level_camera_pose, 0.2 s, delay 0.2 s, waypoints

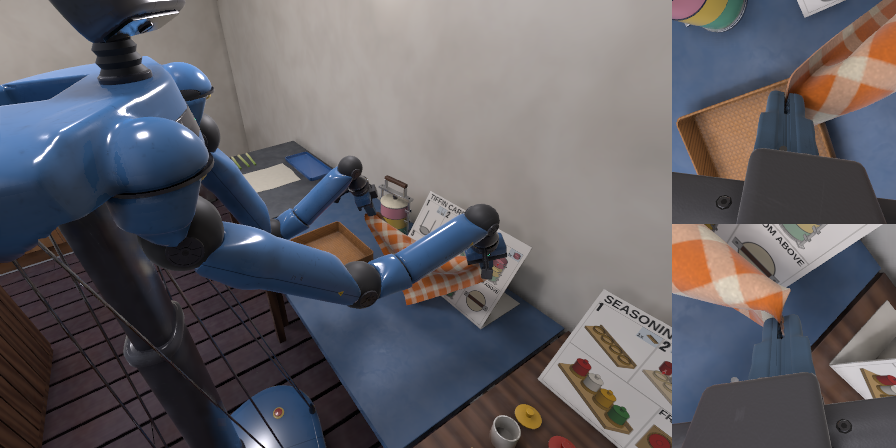R 370 660 712, 31 91 29, 95 -30 -9, 3. L 83 661 1025, 31 91 29, 1 30 -95, 2. Base. Camera 1749, -4 57 82, 100 6 0
R593665428531591529595470491003 L521665506531591529501530405002 B500500500

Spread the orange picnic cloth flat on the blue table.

R585675421531591529595470491005 L513675499530591529501530405000
